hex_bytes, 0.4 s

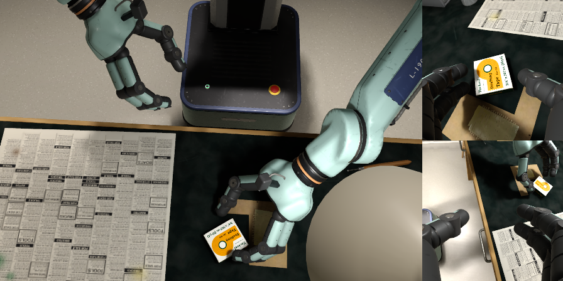R -83 643 391, 59 74 -32, -36 -12 -93, 69, tips 0 -47 177, 15 45 178, -15 45 178. L 45 774 143, -63 66 -41, -40 18 90, 74, tips 0 50 177, 15 -46 178, -15 -47 178. Camera 816, 0 92 39, 100 0 0

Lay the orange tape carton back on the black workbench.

8008008008008008008A68008008008008008008008008009297AE59780080080085C800800800800800800800800800
